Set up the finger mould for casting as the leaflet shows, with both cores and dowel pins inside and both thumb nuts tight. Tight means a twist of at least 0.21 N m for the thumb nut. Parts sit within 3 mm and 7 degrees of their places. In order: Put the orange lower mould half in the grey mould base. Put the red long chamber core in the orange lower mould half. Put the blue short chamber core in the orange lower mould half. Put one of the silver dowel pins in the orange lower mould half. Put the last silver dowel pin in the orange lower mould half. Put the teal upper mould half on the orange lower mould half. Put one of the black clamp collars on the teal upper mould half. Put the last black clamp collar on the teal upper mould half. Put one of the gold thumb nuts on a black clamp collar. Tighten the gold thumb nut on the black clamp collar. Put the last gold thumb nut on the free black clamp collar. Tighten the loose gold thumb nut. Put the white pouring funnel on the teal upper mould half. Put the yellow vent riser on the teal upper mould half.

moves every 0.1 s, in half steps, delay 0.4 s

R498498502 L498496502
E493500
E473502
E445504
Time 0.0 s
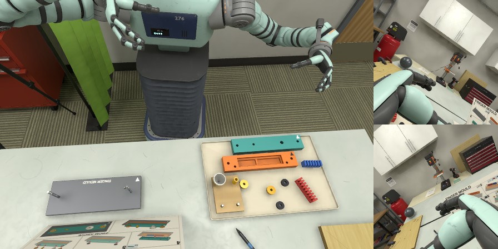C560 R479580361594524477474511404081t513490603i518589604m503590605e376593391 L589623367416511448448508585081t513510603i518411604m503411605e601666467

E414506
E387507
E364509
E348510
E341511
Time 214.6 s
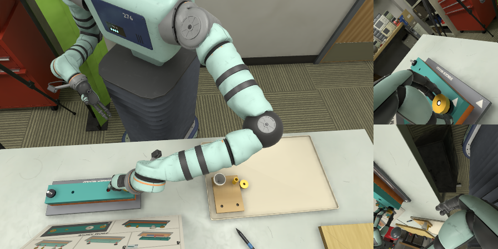C560 R426665363556475421542591501081t513490603i518589604m503590605e396672469 L457677300501600500600499501036t513486605i518437606m503437605e547614320

Li500506500
Lt500495500m500505500
L499498502t500495499i500504499m500502499
Lt501489497i500508497m500504498
Lt501485496i500511497m500504498
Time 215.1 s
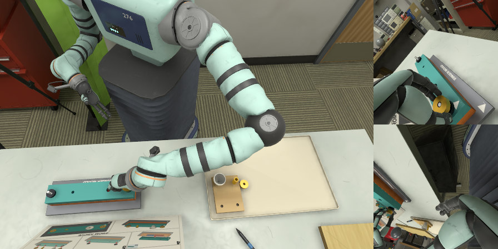C560 R426665363556475421542591501081t513490603i518589604m503590605e396672469 L457677300500600500600500503028t513481605i518442606m503440606e547614320

Lt501488497i500509498m500503499
L499496502500508500500t501487497i499509498
L501498503500546500500
L499498502500588500500t501489497i499508498
L499496502500606500500t501491498i500507498m500501500
L499496502500610500500t500493498
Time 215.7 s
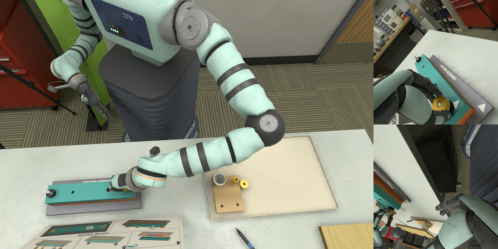C560 R426665363556475421542591501081t513490603i518589604m503590605e396672469 L457677300500600500600500501022t513479604i518444605m503444604e547614320

L499498504500610500500t500494499i500506499
L499496504501610498500
L499496504499610497500m501500500
L499498502499610497500i500505499
L499498502499610497500t499494499i500503499
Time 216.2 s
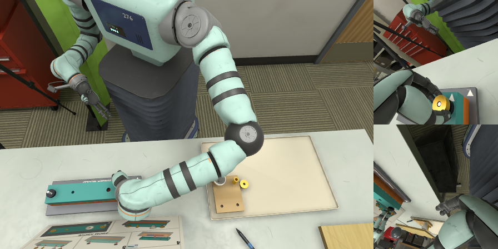C560 R426665363556476421542591501081t513490603i518589604m503590605e396672469 L457677300499600500559501419023t513479604i518444605m503444605e531619314

L499498502497602497500t499495499
L499496502497562497500t499496499i500502499m500499500
L499496502499522497500
Lt499495499i500504499
L502496501498500499500t499492498i500506499m500501500
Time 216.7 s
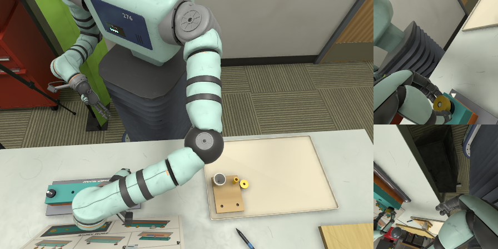C560 R426665363556475421542591501081t513490603i518589604m503590605e396672469 L457677300499600501462500408024t514480605i518444605m504444605e509618310

Lt499488497i500509498m500503499
Lt500491498i500507498m500502499
Lt500498500i500502500m500501500
Lt501501500i500499500m500498500
Lt501502500i500498500m500497500
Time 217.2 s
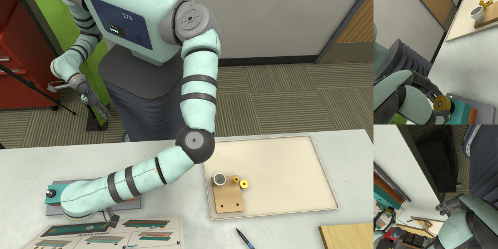C560 R426665363556475421542591501081t513490603i518589604m503590605e396672469 L457677300500600500453500412023t513479604i518443605m504443605e507617310

Lt501503500i500498500m500497500
L501498503t500503500i500497500m500496500
Lt500504500i500495500m500496500
hold
Li499497500m500498501
hold
Lm500499501
